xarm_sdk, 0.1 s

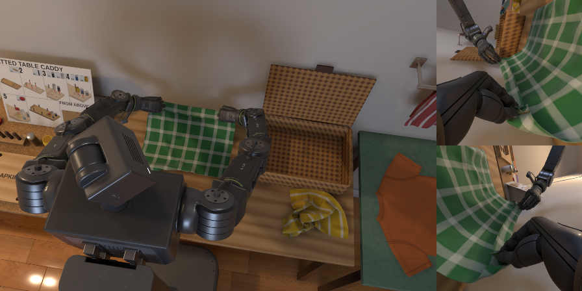R 630 -165 126, 56 21 -80, -12 98 17, 0, tips 14 32 105, 17 43 106, 7 42 106, -10 38 102, -23 40 92. L 631 107 126, 56 -21 -80, 12 98 -17, 0, tips 10 -32 105, 17 -40 105, 2 -41 106, -11 -38 102, -24 -40 92. Base. Camera -160 -248 1420, 45 6 -89, 14 -99 1
right.set_servo_cartesian([630.4, -165.4, 125.9, 168.0, 35.1, -180.0])
right.set_gripper_position(0)
right.move_thumb(13.5, 32.0, 105.0)
right.move_index(17.4, 42.6, 105.6)
right.move_middle(6.8, 41.5, 105.9)
right.move_ring(-10.5, 38.3, 102.3)
right.move_little(-23.1, 40.0, 91.9)
left.set_servo_cartesian([631.4, 107.4, 126.5, -167.9, 35.0, 180.0])
left.set_gripper_position(0)
left.move_thumb(9.7, -32.1, 104.6)
left.move_index(17.2, -40.1, 104.8)
left.move_middle(2.1, -41.3, 105.6)
left.move_ring(-10.9, -37.8, 102.3)
left.move_little(-23.6, -40.1, 91.9)
base.move(0.0, 0.0, 0.0)

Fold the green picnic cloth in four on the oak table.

right.set_servo_cartesian([630.5, -165.6, 125.8, 168.1, 35.1, -180.0])
right.move_thumb(16.2, 61.2, 90.4)
right.move_index(16.2, 27.2, 98.5)
right.move_middle(4.2, 33.4, 101.4)
right.move_ring(-10.4, 38.4, 102.2)
right.move_little(-23.2, 40.2, 91.9)
left.set_servo_cartesian([630.5, 108.0, 127.8, -167.9, 35.0, 180.0])
left.move_thumb(16.2, -59.9, 91.3)
left.move_index(16.0, -26.4, 98.5)
left.move_middle(3.7, -33.3, 101.5)
left.move_ring(-10.9, -38.4, 102.4)
left.move_little(-23.3, -40.8, 91.8)
